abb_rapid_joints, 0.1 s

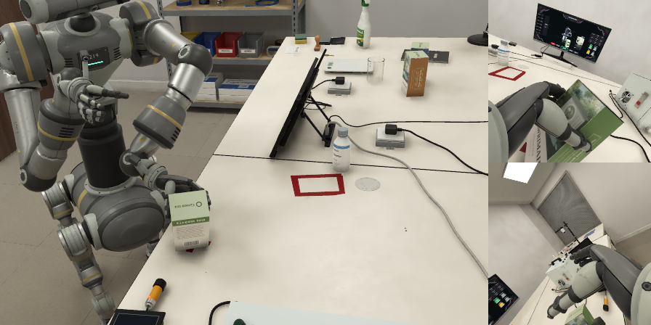R joints 53 11 -27 139 -14 -80 106, 633 -61 1124, 75 65 -13, 66 -74 11, 81, tips 13 -10 103, 18 89 104, 3 90 105, -11 90 102, -24 88 86. L joints 116 5 -129 86 28 -90 -160, 764 26 872, 87 -20 -46, -26 -96 -8, 81, tips 14 7 104, 18 -90 102, 4 -85 106, -10 -86 103, -23 -84 88. Torso joints 166. Camera 1628 -280 1515, -76 41 -50, 51 86 -7
T_ROB_R: MoveAbsJ [53.2,10.9,-27.0,139.5,-14.2,-80.0,105.9], vmax, fine, tool0;
T_ROB_R: g_MoveTo 80.6;
T_ROB_R: Set_thumb [12.5,-10.3,103.3];
T_ROB_R: Set_index [17.8,89.0,104.3];
T_ROB_R: Set_middle [3.3,89.6,105.3];
T_ROB_R: Set_ring [-10.6,89.9,102.2];
T_ROB_R: Set_little [-23.7,87.8,85.8];
T_ROB_L: MoveAbsJ [115.6,5.0,-129.2,86.0,28.4,-89.8,-159.6], vmax, fine, tool0;
T_ROB_L: g_MoveTo 80.6;
T_ROB_L: Set_thumb [13.8,7.5,104.1];
T_ROB_L: Set_index [17.7,-90.2,102.1];
T_ROB_L: Set_middle [4.1,-85.2,105.9];
T_ROB_L: Set_ring [-10.3,-85.6,102.7];
T_ROB_L: Set_little [-22.9,-84.4,87.7];
Set_torso [165.6];

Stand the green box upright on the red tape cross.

T_ROB_R: MoveAbsJ [53.4,10.8,-27.0,139.5,-14.2,-80.2,105.8], vmax, fine, tool0;
T_ROB_L: MoveAbsJ [115.6,5.8,-129.4,88.1,27.6,-90.6,-158.1], vmax, fine, tool0;
T_ROB_L: g_MoveTo 67.4;
T_ROB_L: Set_thumb [12.2,-12.1,107.1];
T_ROB_L: Set_index [17.0,-86.4,103.3];
T_ROB_L: Set_middle [4.0,-66.6,104.9];
T_ROB_L: Set_ring [-10.6,-82.5,103.3];
T_ROB_L: Set_little [-23.4,-83.2,88.7];
